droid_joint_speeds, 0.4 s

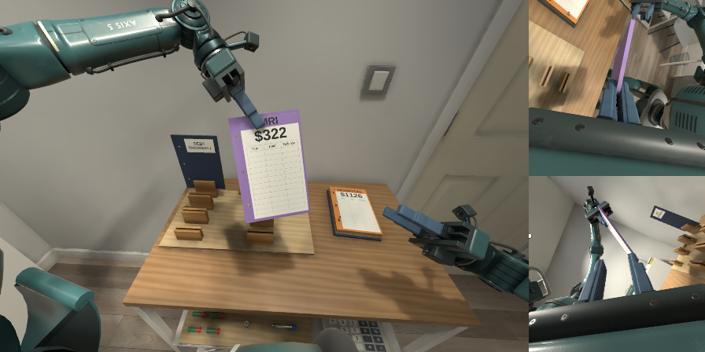R joints 43 60 -64 97 9 58 -64, 446 -144 1042, 11 94 33, 59 20 -78, 32. L joints 122 46 -109 82 -29 83 -24, 469 151 1184, -17 -65 -74, -81 -34 48, 4. Torso joints 394. Base. Head 17 37. Camera 112 26 1336, 76 24 -60, 30 -96 0

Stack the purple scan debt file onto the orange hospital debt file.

[0.07, 0.06, 0.02, 0.35, 0.06, 0.04, -0.21, 0.71, 0.03, -0.31, 0.07, 0.09, 0.38, -0.29, 0.49, 1.00, 0.002, 0.000, 0.000, 0.000, 0.00, 0.00]
